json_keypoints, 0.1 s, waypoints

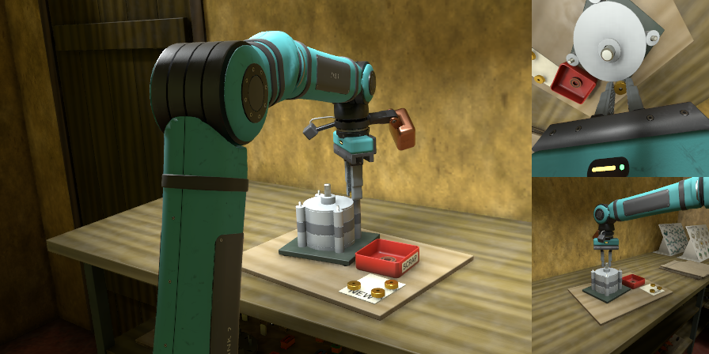R 762 98 125, 0 0 -100, 71 71 0, 20. Camera -375 -445 509, 80 54 -26, 54 -84 -7
{"arm": {"points": [762.2, 97.6, 245.4, 748.2, 83.8, 125.3, 776.7, 112.4, 125.5]}}

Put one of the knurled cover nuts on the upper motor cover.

{"arm": {"points": [761.7, 98.6, 244.2, 752.1, 97.6, 124.1, 772.0, 100.1, 124.2]}}
